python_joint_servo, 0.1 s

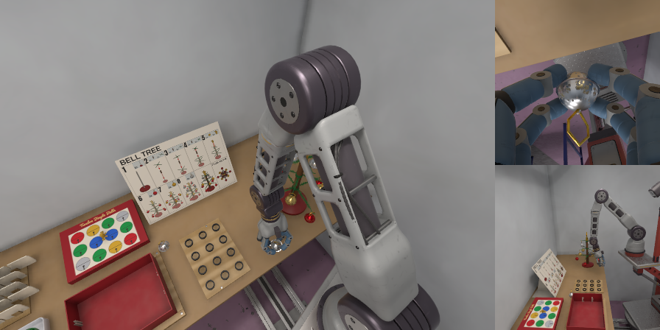R joints 14 39 137 -2 22 105, 496 -73 117, -30 6 -95, -45 -89 8, 19, tips 19 -17 145, 18 18 146, -18 18 146, -18 -17 146. Torso joints 521. Base. Camera 360 223 939, 43 -46 -78, -73 -68 0
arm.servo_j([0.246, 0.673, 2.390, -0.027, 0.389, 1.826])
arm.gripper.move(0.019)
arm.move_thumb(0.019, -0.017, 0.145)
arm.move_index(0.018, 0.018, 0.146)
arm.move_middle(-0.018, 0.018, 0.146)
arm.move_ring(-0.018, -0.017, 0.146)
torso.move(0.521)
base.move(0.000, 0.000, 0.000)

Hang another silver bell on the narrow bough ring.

arm.servo_j([0.334, 0.600, 2.421, 0.081, 0.388, 1.932])
arm.gripper.move(0.004)
arm.move_thumb(0.019, -0.012, 0.144)
arm.move_index(0.018, 0.009, 0.143)
arm.move_middle(-0.018, 0.011, 0.143)
arm.move_ring(-0.018, -0.008, 0.143)
